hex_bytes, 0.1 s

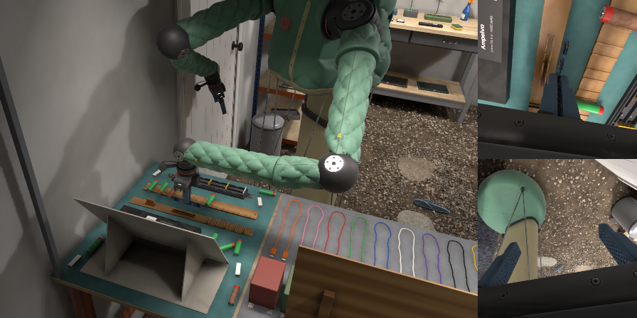R -42 918 1802, 24 96 15, -37 -6 93, 110. L -133 943 1102, 0 100 0, 32 0 95, 3. Base. Camera 1004, 3 57 82, 100 -6 0

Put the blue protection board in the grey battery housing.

8008008008008008000007A79427FA800800800FFF800800800
